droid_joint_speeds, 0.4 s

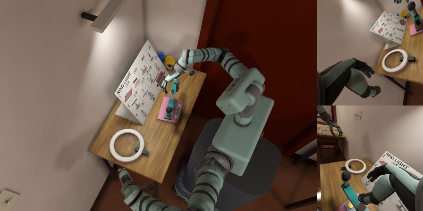R joints 56 53 -26 122 111 -92 65, 425 -82 259, -29 32 -90, 77 63 -3, 43, tips 12 11 104, 20 67 105, 5 67 105. L joints 29 136 -55 127 22 17 72, 379 415 220, 16 -7 -98, -89 42 -18, 33, tips 13 -16 104, 20 -62 105, 6 -62 105. Torso joints 218. Base. Camera 121 570 1364, 25 -42 -87, -86 -52 1

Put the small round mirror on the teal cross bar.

[-0.17, 0.40, 0.14, 0.05, -0.14, -0.04, 0.42, 0.46, 0.000, 0.000, 0.000, 0.000, 0.000, 0.000, 0.000, 0.000, 0.000, 0.00, 0.00, 0.00, 0.00, 0.00, 0.00, 0.00, 0.59, 0.000, 0.000, 0.000, 0.000, 0.000, 0.000, 0.000, 0.000, 0.000, -0.001, 0.000, 0.000, 0.000]
